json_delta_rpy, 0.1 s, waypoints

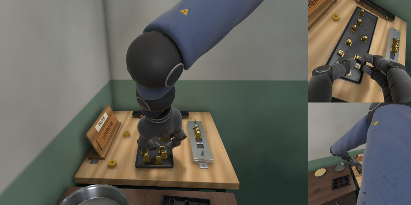R 846 -120 59, 30 -52 -80, -62 -74 25, 16, tips 0 -20 177, 15 19 178, -15 18 178. Base. Camera 530 341 406, 56 -75 -36, -80 -59 -1

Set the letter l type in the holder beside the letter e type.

{"arm": {"position": {"x": -0.4, "y": -1.9, "z": -9.4}, "rotation": {"roll": 0.5, "pitch": -0.2, "yaw": -0.4}, "thumb": {"thumb_x": 0.0, "thumb_y": 0.2, "thumb_z": 0.0}, "index": {"index_x": 0.0, "index_y": -0.1, "index_z": 0.1}, "middle": {"middle_x": 0.0, "middle_y": -0.3, "middle_z": -0.9}}}
